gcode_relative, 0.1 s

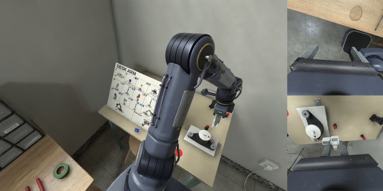R -98 -585 138, -21 -1 -98, 0 -100 1, 27. L 190 470 235, 0 0 -100, 17 -99 0, 110. Base. Camera 14 -66 715, 38 -56 -74, -83 -56 0

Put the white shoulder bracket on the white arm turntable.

T1 G91 G1 X8.6 Y17.2 Z7.6 A0.0 B0.0 C0.0 S0.0
T2 G91 G1 X0.1 Y0.4 Z-0.2
